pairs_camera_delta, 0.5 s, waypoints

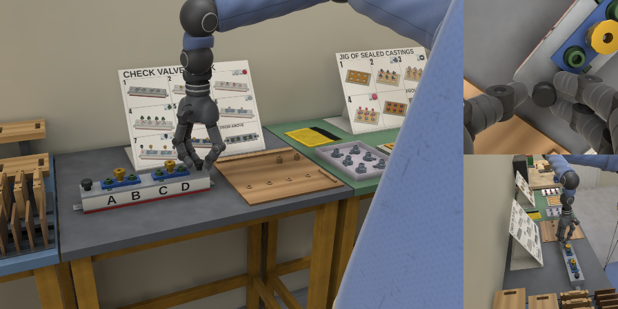R -83 14 1086, -1 92 40, -86 -21 46, 24, tips 0 -25 177, 15 22 177, -15 22 178. Camera 520, 0 -92 -39

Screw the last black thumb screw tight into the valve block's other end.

position x=+0 y=-1 z=+2 rotation rx=+0.2 ry=-46.9 rz=-20.4 grip=-1 thumb thumb_x=+0 thumb_y=+0 thumb_z=+0 index index_x=+0 index_y=+0 index_z=+0 middle middle_x=+0 middle_y=-1 middle_z=+0
